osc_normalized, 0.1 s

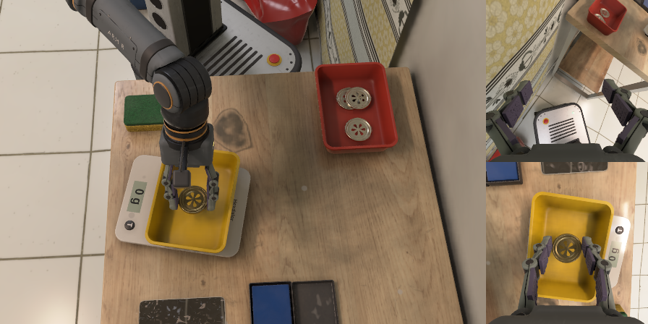R 492 -526 83, 24 -28 -93, -76 -65 0, 49. L 282 112 132, 65 -37 -66, -22 -93 31, 106. Camera 801 -722 959, -30 31 -90, 74 67 -1

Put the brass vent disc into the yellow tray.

[-0.001, 0.001, -0.056, 0.000, 0.000, 0.000, 0.25, 0.000, 0.000, 0.000, 0.000, 0.000, 0.000, -1.00]
